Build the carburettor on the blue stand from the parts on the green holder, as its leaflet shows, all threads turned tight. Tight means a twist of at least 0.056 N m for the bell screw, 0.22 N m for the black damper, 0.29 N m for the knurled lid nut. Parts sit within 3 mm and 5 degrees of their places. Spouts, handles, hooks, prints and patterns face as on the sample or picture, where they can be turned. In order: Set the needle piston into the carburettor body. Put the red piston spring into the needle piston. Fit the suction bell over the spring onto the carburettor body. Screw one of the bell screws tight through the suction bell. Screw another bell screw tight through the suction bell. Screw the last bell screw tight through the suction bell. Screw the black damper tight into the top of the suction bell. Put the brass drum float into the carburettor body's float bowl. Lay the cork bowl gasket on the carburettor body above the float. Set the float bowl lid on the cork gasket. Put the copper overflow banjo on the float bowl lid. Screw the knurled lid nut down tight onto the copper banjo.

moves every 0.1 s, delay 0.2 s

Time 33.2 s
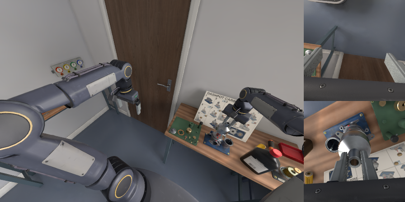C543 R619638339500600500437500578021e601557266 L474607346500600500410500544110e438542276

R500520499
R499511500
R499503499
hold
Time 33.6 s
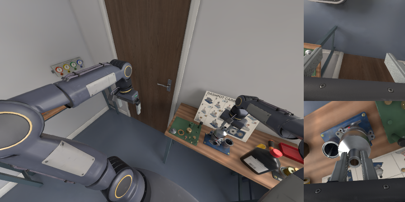C543 R619647339500600500437500578021e603559268 L474607346500600500410500544110e438542276

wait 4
R499499500
hold
R499499499
hold
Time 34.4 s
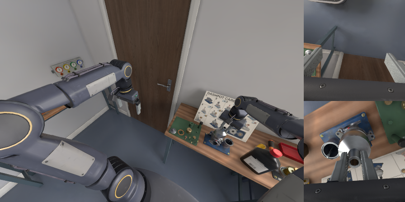C543 R619647339500600500437500578021e603559268 L474607346500600500410500544110e438542276

hold
R500499499
R500501499
R500503499
R500504499
R500504499
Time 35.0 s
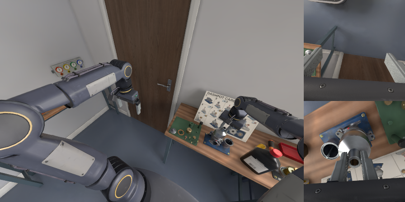C543 R619648339500600500437500578021e603560268 L474607346500600500410500544110e438542276

R500504499
R500504499
R499504499
R499504499
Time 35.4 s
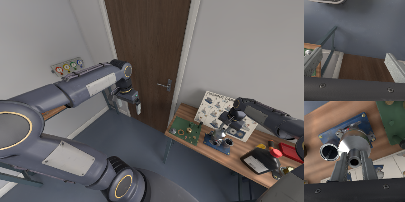C543 R619650339500600500437500578021e604560269 L474607346500600500410500544110e438542276

R500505499
R500505499
R500504499
R499502498
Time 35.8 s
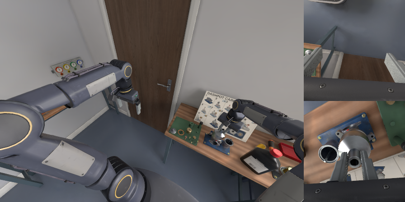C543 R619653339500600500437500578021e604561269 L474607346500600500410500544110e438542276

hold
hold
R500499499
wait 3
R500499499500500500516
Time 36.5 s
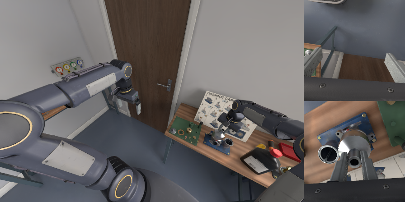C543 R619653339500600500437500578021e604561270 L474607346500600500410500544110e438542276

hold
hold
hold
hold
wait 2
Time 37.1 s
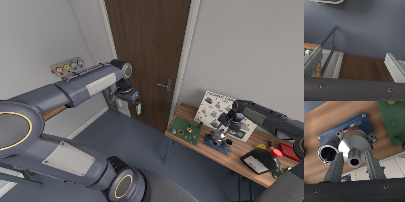C543 R619653339500600500437500578037e604561270 L474607346500600500410500544110e438542276

hold
R499487499
R497475499500501500478
R488473498501503500500
R479480498501506500500
R472502498500508500500
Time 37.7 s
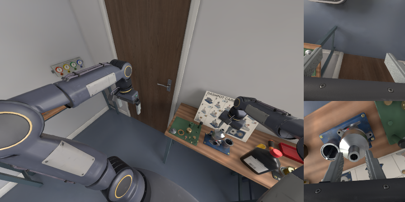C543 R617645339500600501439500579033e602558267 L474607346500600500410500544110e438542276

R469524498499508500500
R469535497500508500500
R470537497500508500500
R472537497500508500500
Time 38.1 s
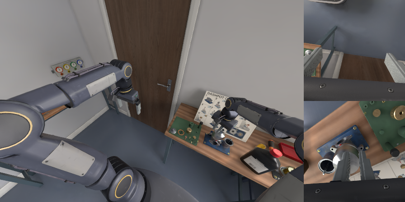C543 R604652338500600500449500586015e598557269 L474607346500600500410500544110e438542276

R473539498500508500500
R476539498501508501500
R479539498501508501500
R487531498500506500500
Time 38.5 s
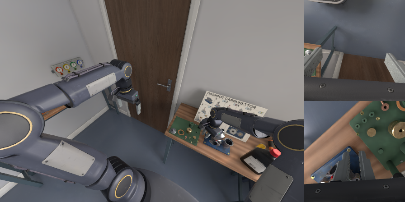C543 R593670338500600500460500592015e594561278 L474607346500600500410500544110e438542276

R492523499500504500500
R497511499
hold
hold
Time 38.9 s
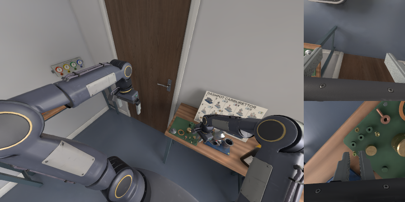C543 R588680338500600500466500594015e592565283 L474607346500600500410500544110e438542276

hold
R500504499
R500508500
R501510500
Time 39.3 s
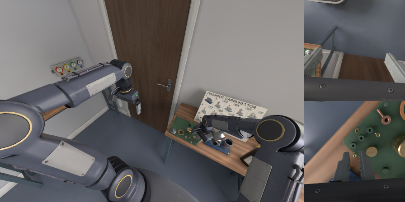C543 R589681338500600500466500594015e592565284 L474607346500600500410500544110e438542276

R501509499
R500506499
hold
hold
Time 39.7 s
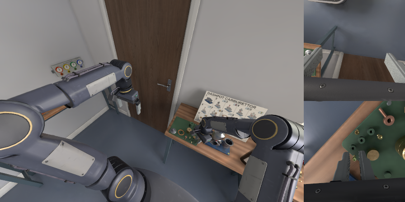C543 R589685338500600500466500594015e592567286 L474607346500600500410500544110e438542276

R500499499500500500491
hold
R500499499
hold
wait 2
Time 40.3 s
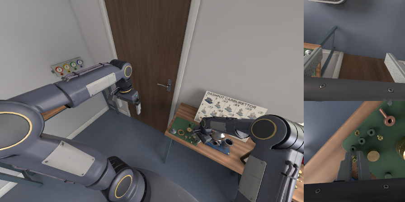C543 R589685338500600500466500594007e592568286 L474607346500600500410500544110e438542276

hold
R500499499500500500497
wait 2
R500495499
R501489499501502500500
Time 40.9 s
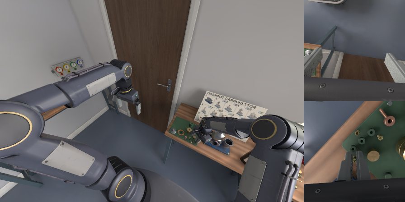C543 R589685338500600500466500594006e592567286 L474607346500600500410500544110e438542276

R505480501501508500500e502491491
R510474503500513500500e502490489
R514472504500516500500e501491490
R517473506500517500500
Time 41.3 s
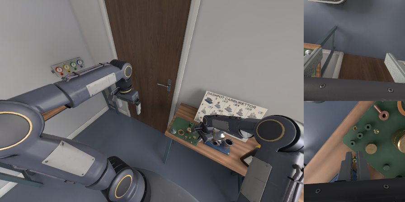C543 R591677338500600500477500597006e592564282 L474607346500600500410500544110e438542276

R519475506500517500500
R520476507500517500500
R522476507500517500500
R522480507500516500500
